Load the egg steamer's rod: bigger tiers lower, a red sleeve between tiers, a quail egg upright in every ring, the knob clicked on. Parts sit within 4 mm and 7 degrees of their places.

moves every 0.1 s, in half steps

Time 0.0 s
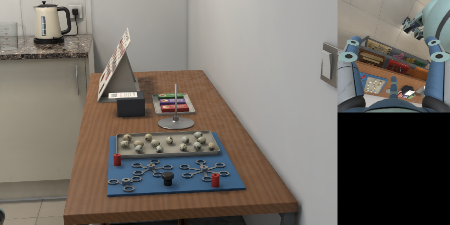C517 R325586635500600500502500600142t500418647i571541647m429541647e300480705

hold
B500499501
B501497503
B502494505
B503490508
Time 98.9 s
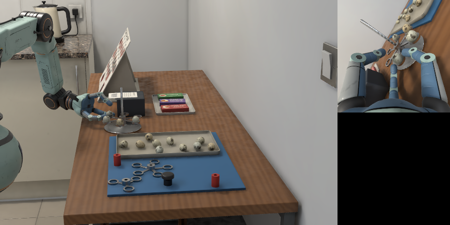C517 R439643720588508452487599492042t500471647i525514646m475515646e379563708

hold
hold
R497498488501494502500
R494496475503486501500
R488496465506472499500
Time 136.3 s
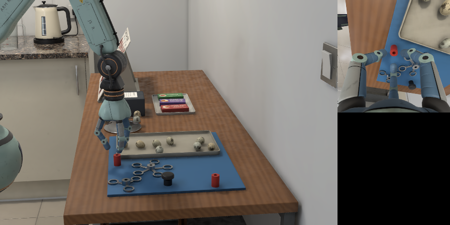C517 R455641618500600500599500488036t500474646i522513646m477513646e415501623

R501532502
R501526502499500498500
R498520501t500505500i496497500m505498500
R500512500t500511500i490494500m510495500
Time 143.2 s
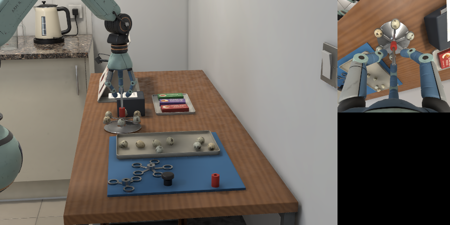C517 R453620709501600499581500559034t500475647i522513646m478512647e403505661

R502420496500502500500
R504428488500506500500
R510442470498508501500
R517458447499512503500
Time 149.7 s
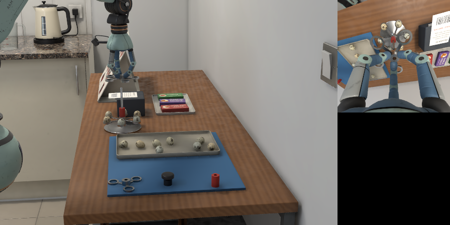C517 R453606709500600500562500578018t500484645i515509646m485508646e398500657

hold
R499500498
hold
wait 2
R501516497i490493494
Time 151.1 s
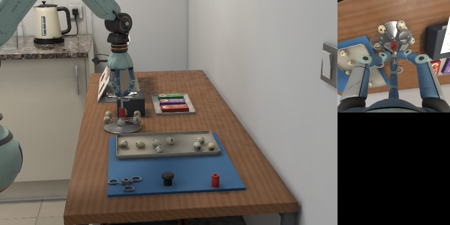C517 R453624708500600500562500578018t500484645i516508645m486508646e403506662

R500558500
R499546498
R499530498t500506497i492495496m509496496
R499514498t500502499i497498499m503498499
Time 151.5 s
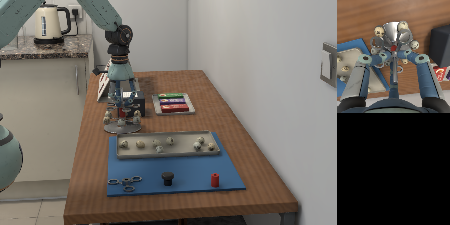C517 R453633708500600500562500578018t500484645i516509646m486509646e406510665

Rt500499500i501500500m499500500
Rt500497500i502501500m497501500
R500498500t500495500i504502500m496502500
hold
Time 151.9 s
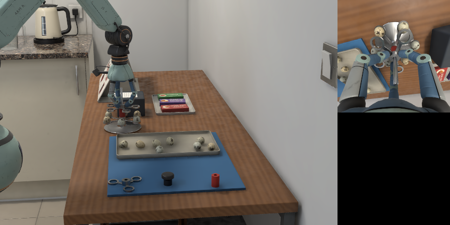C517 R452633708500600500562500578026t500480645i519510646m482510646e407511665

Rt500497500i502501500m497502500
Rt500497501i501501500m497501500
Rm498501500
Rt500498501i501501501
Rm499501500
Rt500499500
hold
R500498500t500499500
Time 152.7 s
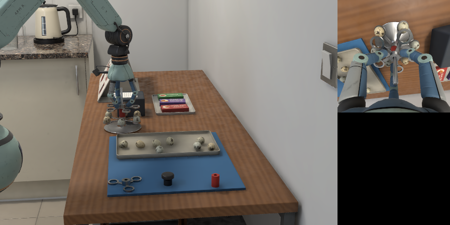C517 R453633708500600500562500578033t500476646i522512647m479512646e407511665

R500484500
R500466500
R500444500
R500426500
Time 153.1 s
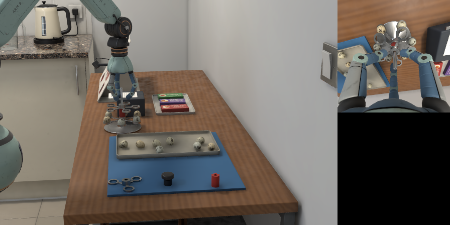C517 R453623708501600500562500578034t500475646i522512647m479512646e404507662

R500422500
R502428499t500498500i502502499m498501500
R508442490498504504500
R516462476496510505500i502501500
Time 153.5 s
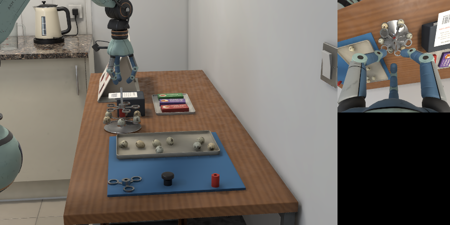C517 R453610707500600499563501577036t500474647i523513646m478513646e400501658

R528482454495516508500
R543496433493524511500
R554510413491534515500
R562522398488544519500
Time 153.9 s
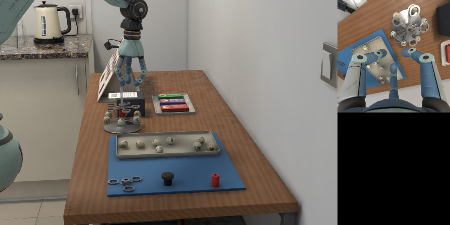C517 R463609690489599495578512561038t500473647i524513647m477513646e405503653

R562532394488548522500
R559540393488550522500
R554550396489550523500
R547558398489550523500
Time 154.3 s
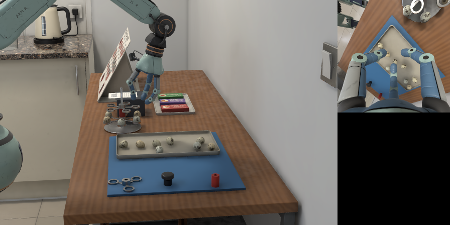C517 R474618667469595495591531526038t500473647i524513647m477513646e421513647

R540568405492546521500
R527574418493540519500
R507578439495532515500
R491574463496522509500
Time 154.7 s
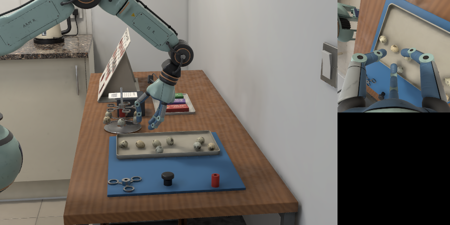C517 R477634651456590502590544499038t500473647i524513647m477513646e434527638

R485556483496514505500
R485536495
R492518498500502500500
R496506500
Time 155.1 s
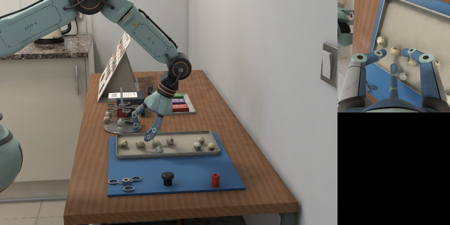C517 R475641650454589503589546494038t500473647i524513647m477513646e437531637

hold
hold
hold
R488506500500498500500
R474514500
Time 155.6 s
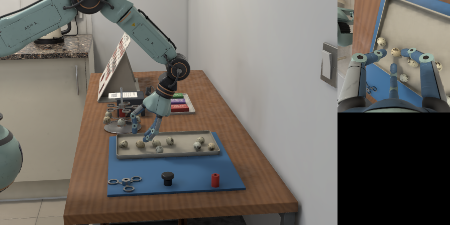C517 R473642650454589503589546495038t500473647i524513647m477513646e437531638

R471518502500498500500
R478520502
R488522500
R496520500
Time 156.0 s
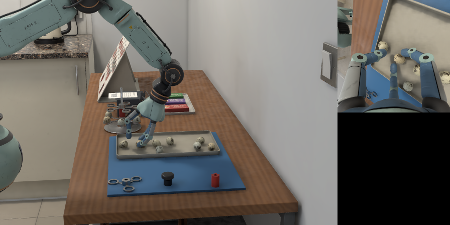C517 R469646650454589502589546496038t500473647i524513647m477513646e436530638

R500512500
Rt500506500i495497500m504497500
Rt500503500i498499500m501499500
R500498500t500503499i495497498m504498499
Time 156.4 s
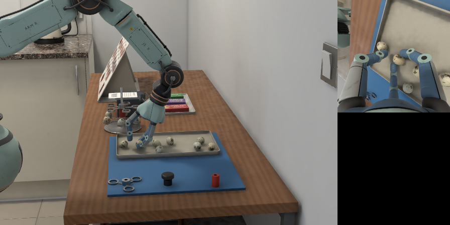C517 R469648650454589502589546496032t500477647i521512647m479512646e437531638

Rt500505500i495498500m504498500
Rt500504500i496498500
Rt500504501i500500501m500500501
Rt500499500i499500500m501500500
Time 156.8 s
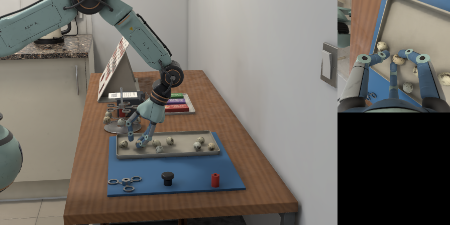C517 R469647650454589502589546496026t500481647i519510647m480511647e437531638

Rt500502499i495498498m504498498
R500500500
R500492500t500503499i495498498m505498498
R500486500
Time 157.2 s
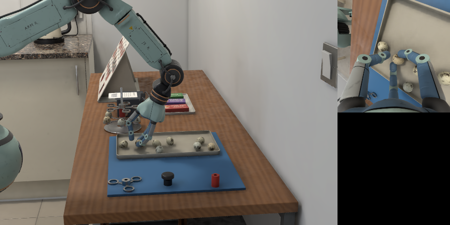C517 R469647650454589502589546496023t500483646i518509646m481510646e436531638

R500484500
R500484500
R500490500
hold
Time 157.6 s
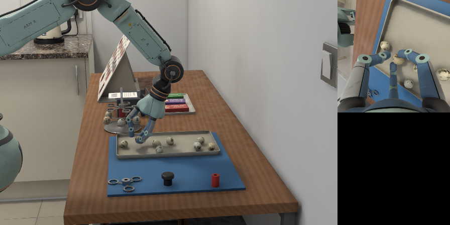C517 R469644650454589502589546496022t500483645i518509646m481509646e435529638

hold
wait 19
R498482501498494501500
R493462504495486503500
R480448513491470508500
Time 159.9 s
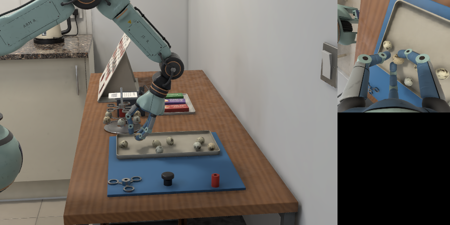C517 R468640650453588499589547499022t500483645i518509646m481509646e434527639

R463444523485456514500
R447446535480444517500
R436452542476434517500
R434460545472432520500
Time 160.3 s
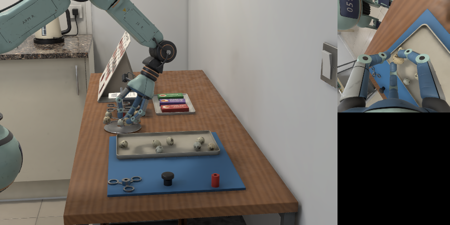C517 R458628656451581467577558526022t500483645i518509646m481509646e427523651

R436466549472430520500
R439474549471430518500
R440478551470432516500
R443482552469432514500
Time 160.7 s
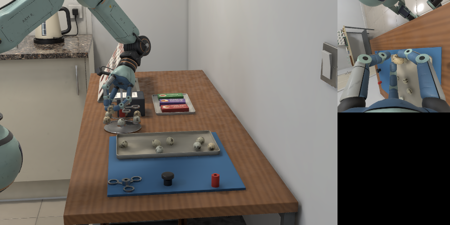C517 R445621666469563429549574545022t500483645i518509646m481509646e416523669

R446482554470432512500
R447484556469432510500
R450488557468432508500
R455490561468432506500
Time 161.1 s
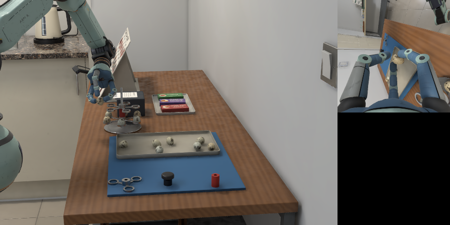C517 R435617678508543410518588543022t500483645i518509646m481509646e401526685

R457492564467432504500
R462496568468432501500
R469498571468432498500
R478502575470432497500
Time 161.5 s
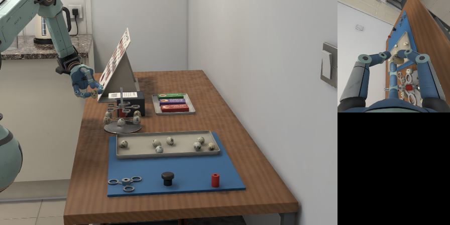C517 R429615694553521418499597525022t500483645i518509646m481509646e384531696

R489506573471436495500
R503510566477444493500
R516518561481450493500
R531526542484456493500
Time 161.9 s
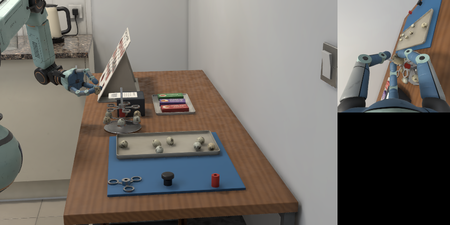C517 R430617710583505445497600505022t500483645i518509646m481509646e375538702

R541532524486462492500
R541530505492476495500
R535526495496486498500
R519514493
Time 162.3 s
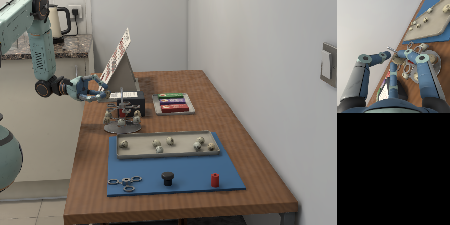C517 R438623713593498463501600497022t500483645i518509646m481509646e378544704

hold
hold
hold
R502500499
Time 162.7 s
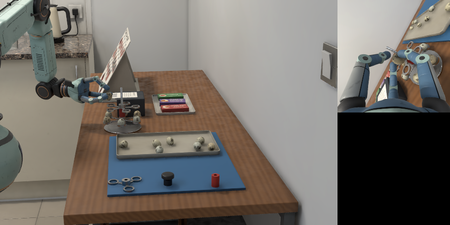C517 R439623713593498463501600497022t500483645i518509646m481509646e378544704

hold
hold
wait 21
R499502503
R503512512500504500500
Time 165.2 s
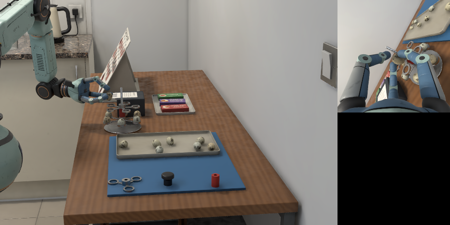C517 R439624713593498463501600497022t500483645i518509646m481509646e378544704

R506524522501506502500
R505528520503506501500
R503526512
R501522506
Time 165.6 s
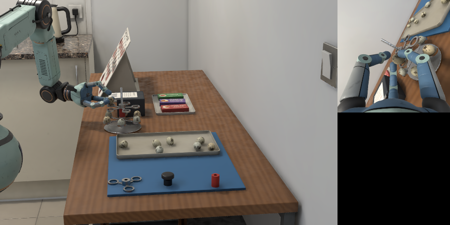C517 R440629717591499459500600498022t500483645i518509646m481509646e379551706

R501518502
hold
R500504500m504499499
Rt500497500i498501499m502500499
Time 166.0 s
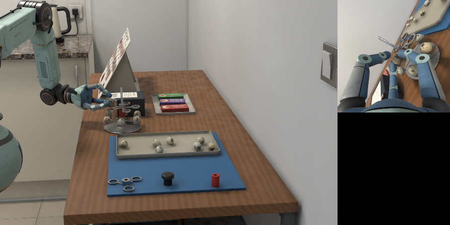C517 R440631717592499460500600498022t500483645i518509646m481509646e379553706

Rt500492501i503504500m497503500
Rt500488501i507506500m494505500
Ri507505501m494505501
hold
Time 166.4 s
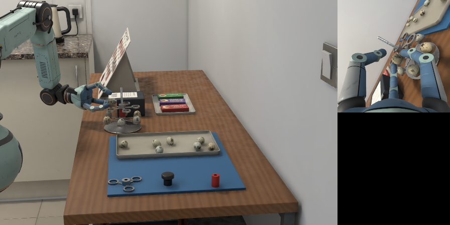C517 R440631717592499460500600498040t500472646i524514646m476514646e379553706

hold
hold
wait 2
R498500489500494500500
R497500476500486500500
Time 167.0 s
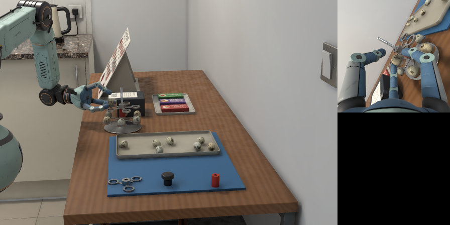C517 R440631715593499463501600498042t500471646i525514647m474515647e379553706

R491500466499472503500
R486500459500460504500
R489498452500452504500
R496498451501448506500
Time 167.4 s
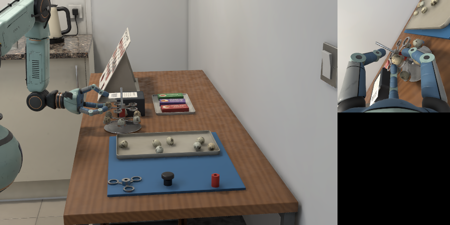C517 R438631707600502494498600498042t500471646i525514647m474515647e379545704

R505500450501450506500
R510500452500452504500
R509500461502460503500
R504498472502472503500
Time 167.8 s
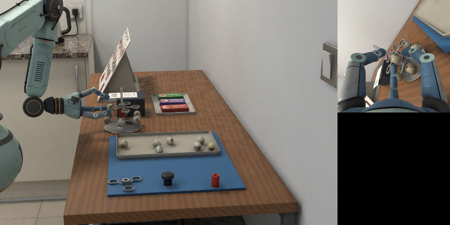C517 R439631699596505527495600498042t500471646i525514647m474515647e390544700

R479492478500486500500
R457486480i498499499m502499499
R456482478501510497500t500503499i495497498m505497498
R470478474502524496500t500500501i499500500m501499500
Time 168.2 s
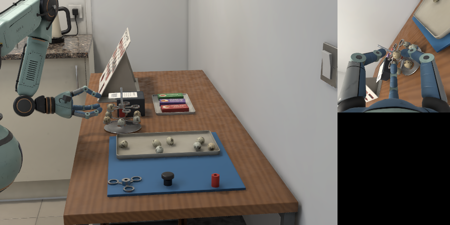C517 R432629695596505528495600499039t500472646i524513646m476514646e386544701

R485472465504538495500t500503499i496498499m504498499
R500468455507552493500
R512468450509564492500t500501500i501500500m499500500
R521468450512574493500i502501501m498501501
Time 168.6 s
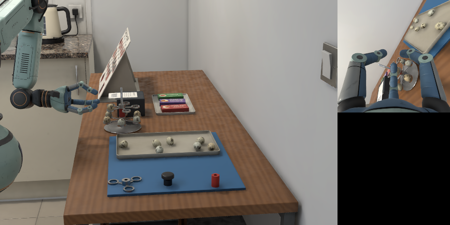C517 R432621683599499486502600505035t500474646i521512646m478513646e378537701

R526472451515576493500t500499501
R531476455517576494500
R536480459520574495500
R538482463523572495500
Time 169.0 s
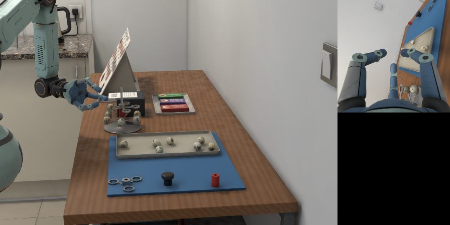C517 R438616671577501436512598516037t500473647i523513646m477513646e387531695

R542484465525572494500
R543486467526570493500
R546490467530568491500
R548492468530568488500
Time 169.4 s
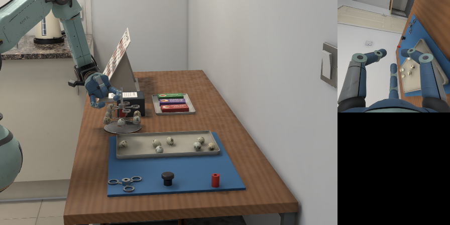C517 R446614663534515407529592526037t500473647i523513646m477513647e401529686

R549494470530568488500
R550496471532566487500
R551500473534564486500
R553502472536564482500
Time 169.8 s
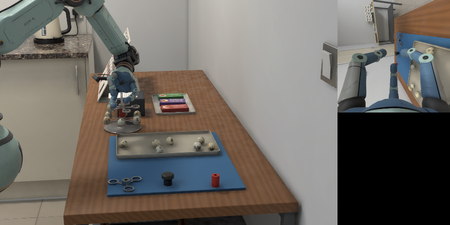C517 R456614656489538408552581527037t500473647i523513646m477513647e415529675

R554504474538562481500
R553508475537560480500
R552512477536560478500
R553514479536560475500
